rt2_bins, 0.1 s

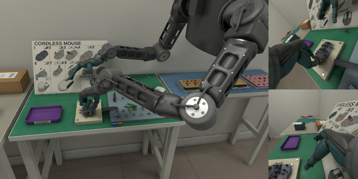R 604 -178 98, 31 52 -79, 93 -34 14, 96, tips 15 -12 123, 21 106 124, 4 106 125, -13 107 122. L 558 33 59, 6 -4 -100, -85 53 -7, 4, tips 15 -33 124, 15 -61 126, 6 -44 73, -10 -40 66. Base. Camera 525 782 587, -19 -84 -50, -98 19 5

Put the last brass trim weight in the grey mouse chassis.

0 128 128 128 128 128 128 0 128 128 128 128 128 128 128 128 128 128 128 128 128 128 132 128 128 128 244 128 128 128 128 128 128 128 128 128 128 128 128 128 128 128
